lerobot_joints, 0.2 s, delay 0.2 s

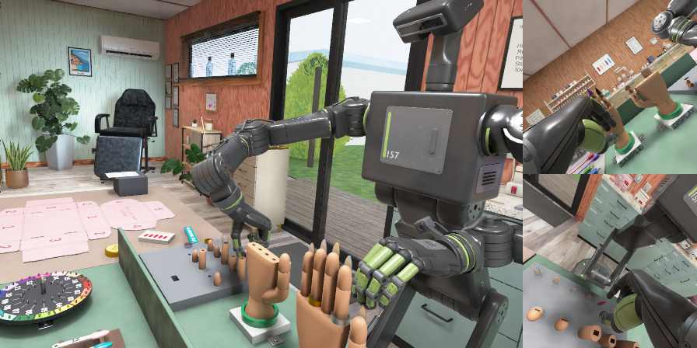R joints 75 28 -88 72 108 -103 -126, 439 -160 866, 1 1 -100, -99 15 -1, 14, tips 15 27 125, 15 67 125, 7 44 74, -10 40 66, -21 39 60. L joints 37 68 -72 135 -29 -49 93, 451 177 940, 63 -19 -75, -72 21 -66, 8, tips 15 -36 124, 21 -58 125, 4 -58 125, -12 -58 122, -28 -60 109. Torso joints 425. Camera 858 461 1218, -57 -80 -21, -82 57 6
{"right_j1.pos": 75.2, "right_j2.pos": 28.2, "right_j3.pos": -87.7, "right_j4.pos": 72.2, "right_j5.pos": 108.3, "right_j6.pos": -103.0, "right_j7.pos": -125.9, "right_grip.pos": 15, "right_thumb_x.pos": 14.6, "right_thumb_y.pos": 26.6, "right_thumb_z.pos": 124.6, "right_index_x.pos": 14.9, "right_index_y.pos": 67.2, "right_index_z.pos": 125.2, "right_middle_x.pos": 6.5, "right_middle_y.pos": 43.8, "right_middle_z.pos": 74.4, "right_ring_x.pos": -10.0, "right_ring_y.pos": 40.1, "right_ring_z.pos": 65.9, "right_little_x.pos": -21.4, "right_little_y.pos": 38.7, "right_little_z.pos": 59.8, "left_j1.pos": 36.8, "left_j2.pos": 68.1, "left_j3.pos": -72.4, "left_j4.pos": 134.7, "left_j5.pos": -29.2, "left_j6.pos": -49.2, "left_j7.pos": 92.8, "left_grip.pos": 8, "left_thumb_x.pos": 14.8, "left_thumb_y.pos": -35.8, "left_thumb_z.pos": 124.2, "left_index_x.pos": 21.0, "left_index_y.pos": -58.4, "left_index_z.pos": 125.0, "left_middle_x.pos": 4.1, "left_middle_y.pos": -58.5, "left_middle_z.pos": 125.3, "left_ring_x.pos": -12.5, "left_ring_y.pos": -58.5, "left_ring_z.pos": 121.9, "left_little_x.pos": -27.8, "left_little_y.pos": -60.5, "left_little_z.pos": 109.0, "t1.pos": 425.1}

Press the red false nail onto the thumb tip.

{"right_j1.pos": 75.2, "right_j2.pos": 28.6, "right_j3.pos": -87.6, "right_j4.pos": 71.8, "right_j5.pos": 108.1, "right_j6.pos": -103.4, "right_j7.pos": -126.7, "right_grip.pos": 5, "right_thumb_x.pos": 14.7, "right_thumb_y.pos": 32.6, "right_thumb_z.pos": 124.6, "right_index_x.pos": 14.9, "right_index_y.pos": 62.2, "right_index_z.pos": 125.2, "right_middle_x.pos": 6.4, "right_middle_y.pos": 43.2, "right_middle_z.pos": 73.9, "right_ring_x.pos": -10.1, "right_ring_y.pos": 40.3, "right_ring_z.pos": 65.7, "right_little_x.pos": -21.2, "right_little_y.pos": 38.7, "right_little_z.pos": 59.8, "left_j1.pos": 36.8, "left_j2.pos": 68.1, "left_j3.pos": -72.4, "left_j4.pos": 134.6, "left_j5.pos": -29.2, "left_j6.pos": -49.2, "left_j7.pos": 92.8, "left_grip.pos": 8, "left_thumb_x.pos": 14.6, "left_thumb_y.pos": -35.5, "left_thumb_z.pos": 123.7, "left_index_x.pos": 21.0, "left_index_y.pos": -58.5, "left_index_z.pos": 125.0, "left_middle_x.pos": 4.1, "left_middle_y.pos": -58.4, "left_middle_z.pos": 125.9, "left_ring_x.pos": -12.5, "left_ring_y.pos": -58.4, "left_ring_z.pos": 121.9, "left_little_x.pos": -27.8, "left_little_y.pos": -60.5, "left_little_z.pos": 109.0, "t1.pos": 425.1}
